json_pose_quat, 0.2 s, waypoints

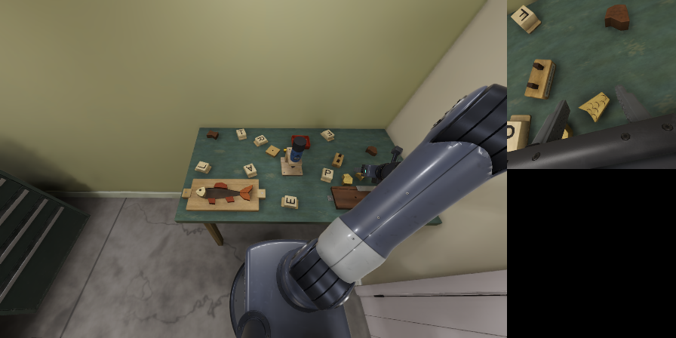R 451 -333 48, 62 -8 -78, -13 -99 0, 69. Base. Camera 14 152 673, 58 -1 -81, -1 -100 0
{"arm": {"position": [0.451, -0.333, 0.048], "rotation": [0.021, 0.942, -0.060, 0.329], "gripper": 0.069}, "base": [0.000, 0.000, 0.000]}

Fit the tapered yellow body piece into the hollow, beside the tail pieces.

{"arm": {"position": [0.452, -0.333, 0.035]}}
